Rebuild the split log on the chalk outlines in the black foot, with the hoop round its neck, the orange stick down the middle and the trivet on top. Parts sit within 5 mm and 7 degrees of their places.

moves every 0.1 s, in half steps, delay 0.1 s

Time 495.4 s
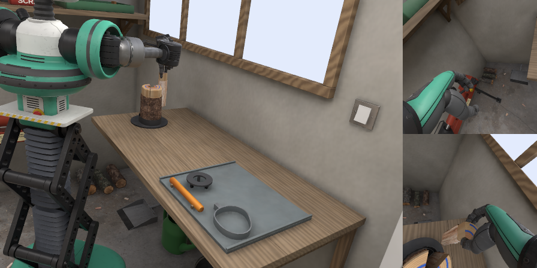C522 R450600694500600500509500600037t515519625i524570625m506572625r490542556l478541551e472553587 L314588656500600499488499401043t515482624i523424625m506424626r490460566l478461559e247545575

R480498490
hold
R501498498
hold
hold
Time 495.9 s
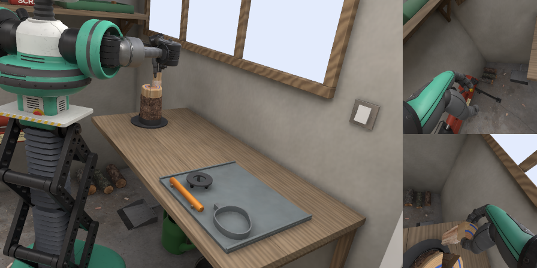C522 R446600692500600500509500600037t515519625i524570625m506572625r490542556l478541551e472553586 L314588656500600499488499401043t515482624i523424625m506424626r490460566l478461559e247545575

hold
hold
R500496500
hold
hold
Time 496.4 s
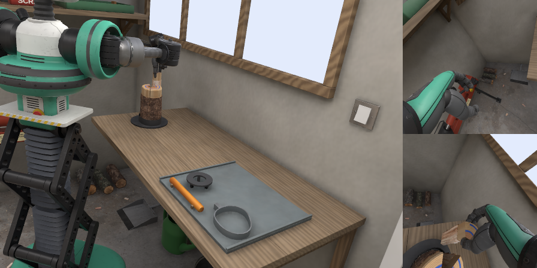C522 R446600692500600500509500600037t515519625i524570625m506572625r490542556l478541551e472553586 L314588656500600499488499401043t515482624i523424625m506424626r490460566l478461559e247545575

hold
R497500490503498500500
R495504479
R496508465503496500500
R495508456503494500500
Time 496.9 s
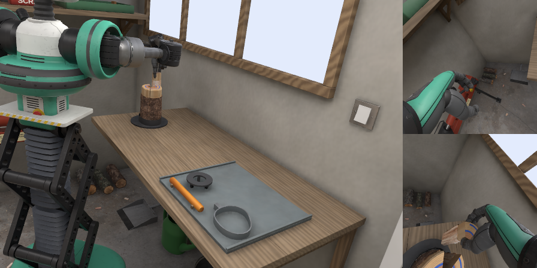C522 R445601690500600501508499600037t515519625i524570625m506572625r490542556l478541551e475554583 L314588656500600499488499401043t515482624i523424625m506424626r490460566l478461559e247545575

R494506454
R495504459
R497502470
R497500480
hold
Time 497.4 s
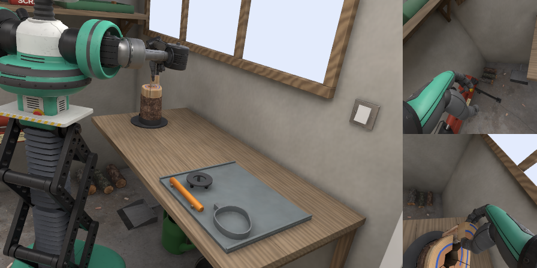C522 R445603680501600503505497600037t515519625i524570625m506572625r490542556l478541551e481555577 L314588656500600499488499401043t515482624i523424625m506424626r490460566l478461559e247545575

hold
hold
hold
R499500494
R498500489
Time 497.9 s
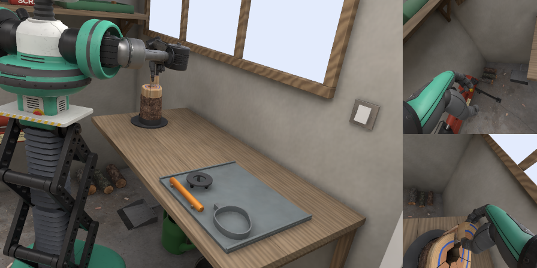C522 R445603680500600502505498600037t515519625i524570625m506572625r490542556l478541551e482555576 L314588656500600499488499401043t515482624i523424625m506424626r490460566l478461559e247545575

R498502486
R499500487
R498502489
R498502489
R497504490
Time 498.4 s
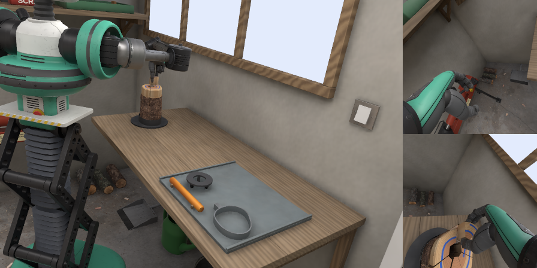C522 R444603677500600502505498600037t515519625i524570625m506572625r490542556l478541551e483555574 L314588656500600499488499401043t515482624i523424625m506424626r490460566l478461559e247545575

R499506494e502496497
R500510497e501496498
R500510500
R501512498
R500510500
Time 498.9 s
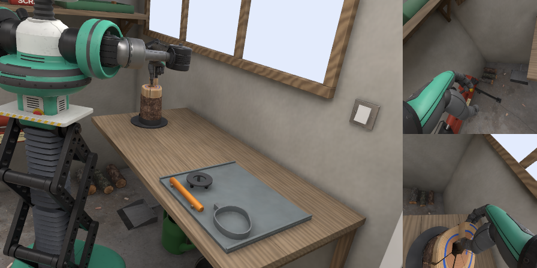C522 R444606676500600502505498600037t515519625i524570625m506572625r490542556l478541551e484555574 L314588656500600499488499401043t515482624i523424625m506424626r490460566l478461559e247545575

R500510497
R498510499
R500510500
R500510500
R501510498
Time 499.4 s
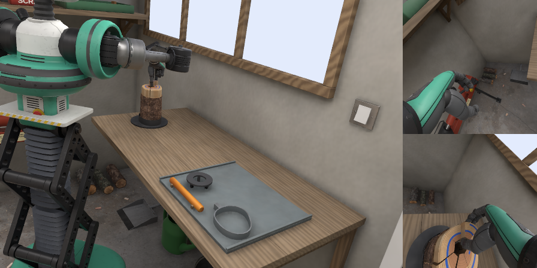C522 R444609676500600502505498600037t515519625i524570625m506572625r490542556l478541551e483557574 L314588656500600499488499401043t515482624i523424625m506424626r490460566l478461559e247545575

R500510497
R500510500
R500510500
R500510500
R498510499
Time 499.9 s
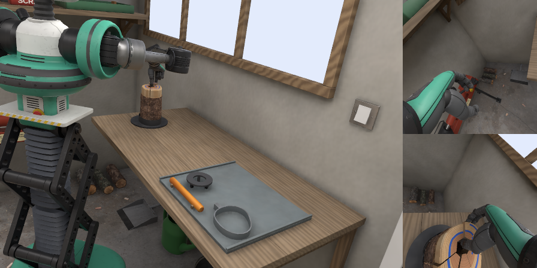C522 R444612676500600502505498600037t515519625i524570625m506572625r490542556l478541551e483558574 L314588656500600499488499401043t515482624i523424625m506424626r490460566l478461559e247545575

R498510499
R500510500
R500510500
R500498500
hold
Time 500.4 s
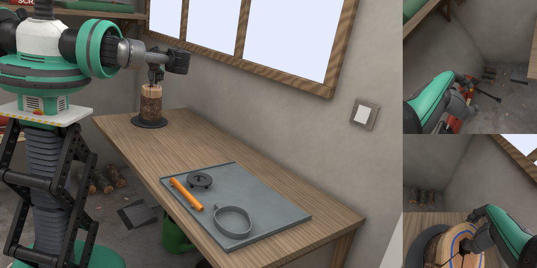C522 R444614676500600503505497600037t515519625i524570625m506572625r490542556l478541551e483559574 L314588656500600500488500401043t515482624i523424625m506424626r490460566l478461559e247545575

hold
hold
hold
hold
Rt502519496i499491498r500501500
R501500498t501509499i499496500m500495499
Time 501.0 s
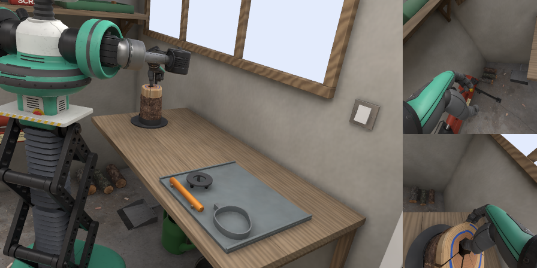C522 R444614676500600502505498600037t515519625i524570625m506572625r490542556l478541551e483559574 L314588656500600499488499401043t515482624i523424625m506424626r490460566l478461559e247545575

Rt500499500i500501500m500500501r500499500
Rm500501500r500499500
Rt500499500i500502500m500502500
Rt500498500i500502500m500502499
Rt500497500i500503500m500503500
Rt500495500i500508500m500506500r500498502l501498502
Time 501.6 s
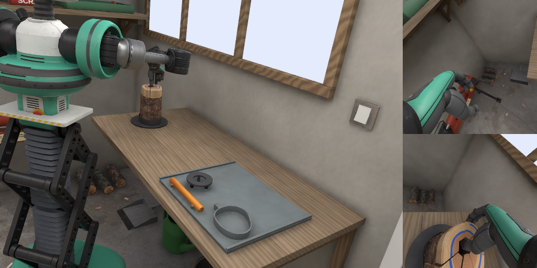C522 R444614676500600502505498600043t516516625i524573626m507575626r490542556l478541551e483559574 L314588656500600499488499401043t515482624i523424625m506424626r490460566l478461559e247545575

Rt500497500i500506500m500505500r500499506l501498506
Rt500499500r500499506
hold
R498490499r500500502l500500502
R498478499r500500502l500500502
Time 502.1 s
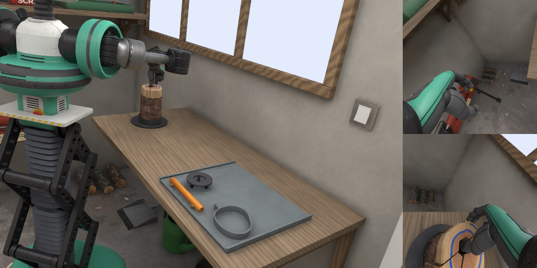C522 R444614676500600502505498600052t516513625i524580626m507580626r490540562l479539557e483558574 L314588656500600499488499401043t515482624i523424625m506424626r490460566l478461559e247545575

R500458500r500500502
R500440500r500500502l500500502
R500436500r500500502
R500448500
R498470499
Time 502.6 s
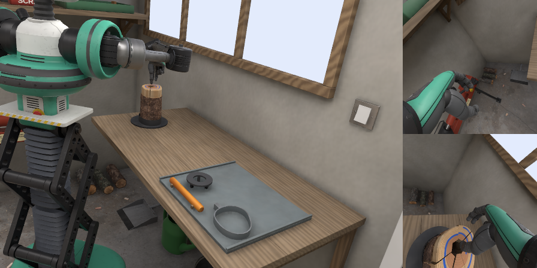C522 R444602676500600502505498600052t515513625i524580626m507580626r490540566l478539560e484554574 L314588656500600499488499401043t515482624i523424625m506424626r490460566l478461559e247545575

R500488500
R499496502
hold
hold
Lt501500500i501499500
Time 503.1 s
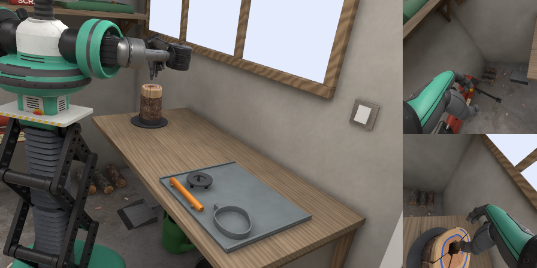C522 R444599676500600502505498600052t515513625i524580626m507580626r490540566l478539560e484554574 L314588656500600499488499401043t515482624i523424625m506424626r490460566l478461559e247545575

Lt518491500i501489500m500494501r500500502
Lt543471491i502464495m500477503r499499521l500500507
Lt552450475i502449484m499444493r495469550l496490532
Lt534437460i502448473m498440483r493416542l486452544
Lt501440458i501469478m498454478r493399508l479424523
Lt484460471r497432486l485428494
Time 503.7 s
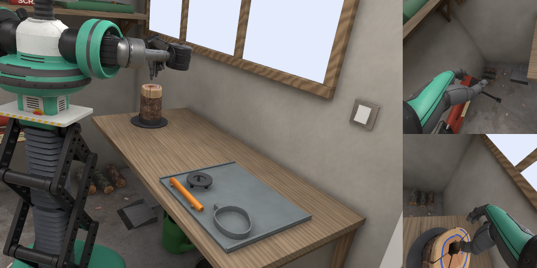C522 R444599676500600502505498600052t515513625i524580626m507580626r490540566l478539560e484554574 L314588656500600499488499401044t573425594i526366606m505365617r484406621l469436603e247545575

Lt487483488i500494494m500490491l495464484
Lt492496499i500497497m500494494r500492492l501487488
Rt500501500i500501500 Lt497499500i500498498m500495495r500494494l500495494
Rt518510500i500513499m500505501r500500502
Rt544532492i501531494m500519502r499501521l501498506 Lt499499500m500499499r500498498
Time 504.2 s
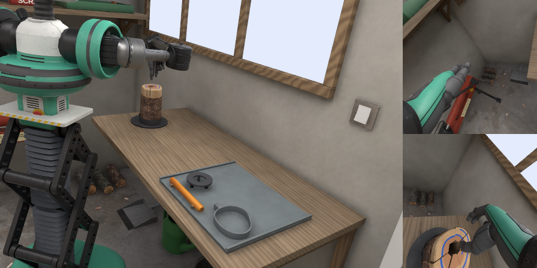C522 R444599676500600502505498600052t516514625i524580626m507581626r490540566l478539560e484554574 L314588656500600499488499401030t556397575i527357597m504347602r483356599l460378586e247545575

Rt552553475i502550481m499551493r496531550l496510532 Lt500499500
Rt533567459i502545477m498557484r493583543l486547543
Rt498563456i501528482m498548476r493601508l477578521
Rt483542470i500510492r497568486l484572494 Lt499499500
Rt486518487i500507493l495536485 Lt501500500
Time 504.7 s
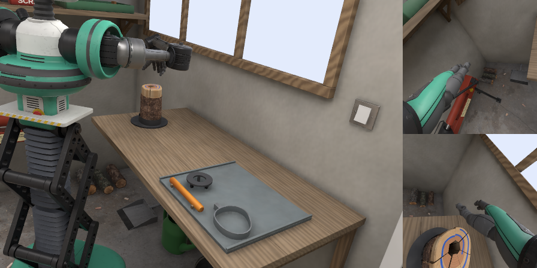C522 R444599676500600502505498600030t563599577i526638602m505649606r483636606l459610597e484554574 L314588656500600499488499401029t556396574i527357597m504347602r483355597l460377585e247545575

Rt493505497m500504496r500509491l502510492
Rt498501501r499506494l501504496
Rr499505495l500504495 Lt499500500 B499499500
Rt499500501 B497497500
Rt499500500l500502498 B494494500
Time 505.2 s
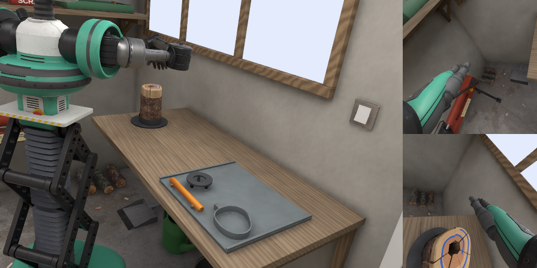C522 R444599676500600502505498600029t556604575i526643597m505653602r482644598l460622587e484554573 L314588656500600499488499401029t556396574i527357597m504347602r483355597l460377585e247545574

Rl500502497 B491492500
B489489500
B487487500
B485485500
B482483500
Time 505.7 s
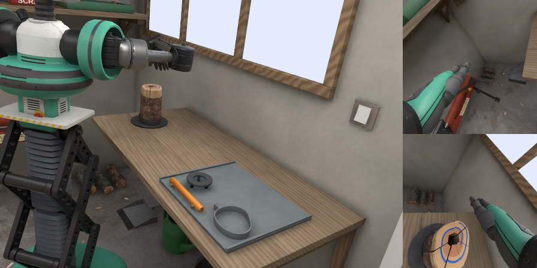C522 R448599669500600502505498600029t555604575i526643597m505653602r482645597l461621588e488554567 L318588650500600499488499401029t555396574i527357597m504347602r483355597l460377585e252545568

B480481500
B477479500
B475477500
B473475499
B472473499
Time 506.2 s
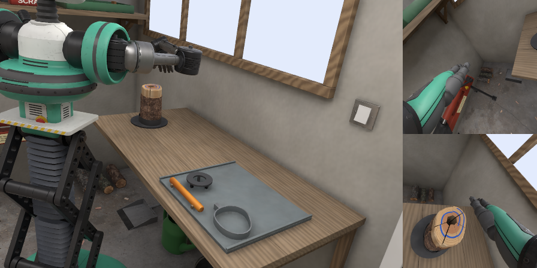C522 R456599656500600502505498600029t555604575i526643597m505653602r482645597l461621588e496554553 L326588637500600499488499401029t555396574i527357597m504347602r483355597l460377585e260545554

B470471500
B468469500
B466468500
B465466500
B463465500
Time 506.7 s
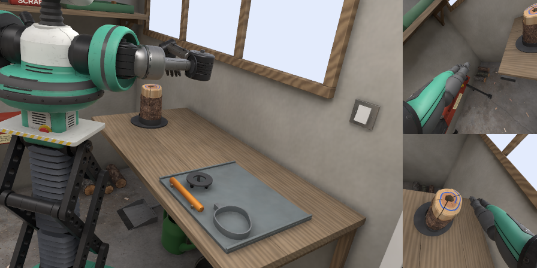C522 R467600638500600502505498600029t555604575i526643597m505653602r482645597l461621588e508554533 L338588618500600499488499401029t555396574i527357597m504347602r483355597l460377585e272545535

B462463500
B460462499
B460461500
B458460500
B458459500
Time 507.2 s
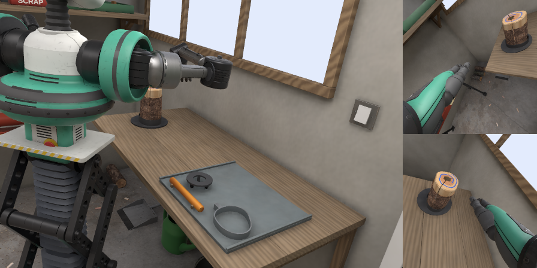C522 R482599614500600502505498600029t555604575i526643597m505653602r482645597l460621588e523554510 L352588595500600499488499401029t555396574i527357597m504347602r483355597l460377585e286545511

B456458499
B456458499
R501500498 B455457500
B455457500
B454457500
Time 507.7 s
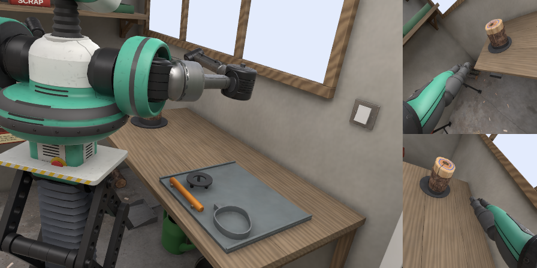C522 R498599587500600502506498600029t555604575i526643597m505653602r482645597l460621587e539554483 L368588569500600499488499401029t555396574i527357597m504347602r483355597l460377585e302545485

B454457500
B455456500
B455456500
B455457499
B455457499
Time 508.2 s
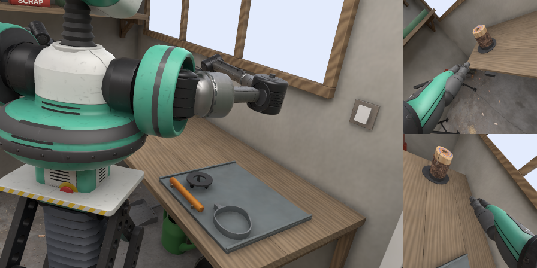C522 R515599560500600502506498600029t555604575i526643597m505653602r482645597l460621587e556554455 L385588541500600499488499401029t555396574i527357597m504347602r483355597l460377585e319545458

B456458500
B456458500
B457459500
B458460499
B459461500
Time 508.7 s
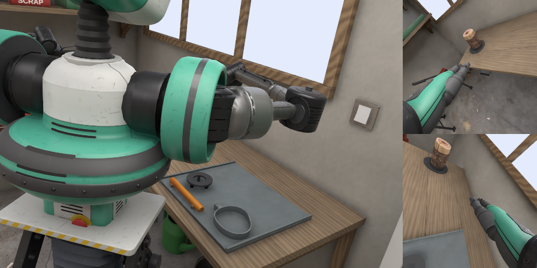C522 R531599534500600502506498600029t555604575i526643597m505653602r482645597l460622587e571554429 L401588515500600500488500401029t555396574i527357597m504347602r483355597l460377585e335545432

B460462500
B461463500
B463464500
B464465500
B466467500
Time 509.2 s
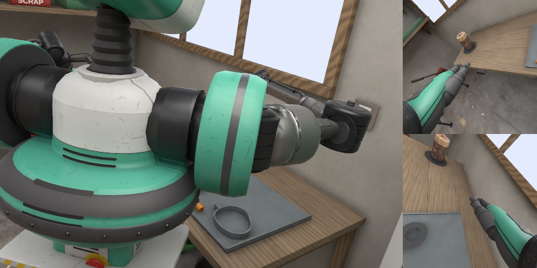C522 R545599510500600502506498600029t555604575i526643597m505653602r482645597l460622587e585554406 L415588492500600500488500401029t555396574i527357597m504347602r483355597l460377585e349545409

B467469499
B469471499
B471472500
B473474500
Rl500502498 B475476500
